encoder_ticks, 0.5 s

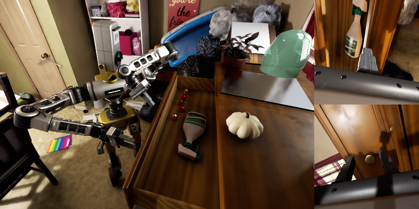R joints 111 40 -126 124 -28 -41 -131, 498 -11 62, 72 69 -7, -17 8 -98, 55. L joints 147 23 -107 116 -77 101 32, 384 139 176, 53 45 -72, -52 -49 -70, 0. Torso joints 475. Camera 969 -103 642, -73 34 -60, 43 90 -1
3307,2504,610,3457,1730,1587,558,55,3722,2314,828,3373,1170,3197,2412,0,475

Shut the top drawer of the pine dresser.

3311,2545,602,3470,1705,1609,563,55,3685,2218,753,3520,1082,3136,2636,0,475
